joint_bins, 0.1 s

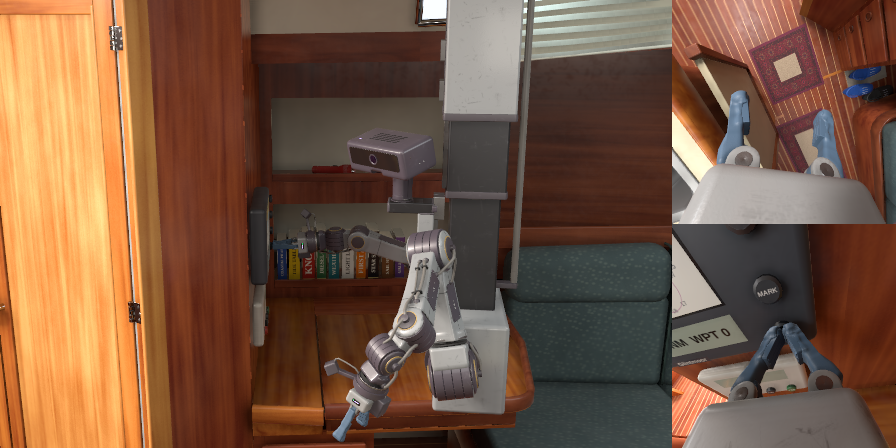R joints 123 80 71 80 19 -12 92, 545 -476 1118, 98 17 -9, 17 -98 0, 0. L joints 170 -18 -72 144 -50 -36 117, 238 345 996, 37 -9 -93, -43 -90 -9, 72. Torso joints 544. Base. Camera 105 1736 1777, 11 -96 -26, -99 -12 0

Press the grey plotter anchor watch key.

128 128 128 127 128 128 128 1 128 128 128 128 128 128 129 255 128 128 128 128
